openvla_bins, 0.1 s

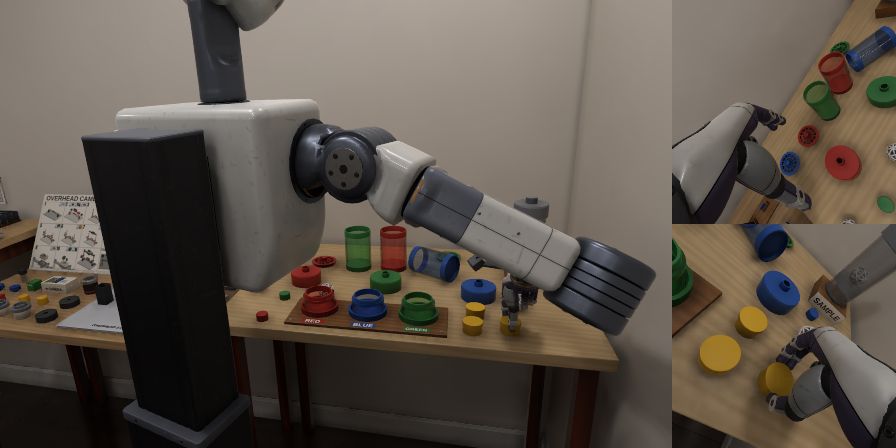R 394 214 1042, 5 95 30, 24 -30 92, 40, tips 15 19 124, 24 74 126, 6 74 125, -10 40 63, -21 40 57. L -136 -88 1290, 7 94 32, -69 28 -67, 96, tips 15 10 124, 24 -103 125, 6 -104 125, -10 -40 66, -21 -39 59. Base. Camera 1391, -5 -95 -30

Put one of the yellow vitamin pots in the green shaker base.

122 118 127 128 121 126 67 128 128 128 128 128 128 128 127 127 128 128 128 129 128 127 128 128 128 128 128 128 255 128 128 128 128 128 128 128 128 128 128 128 128 128 128 128 128 128 128
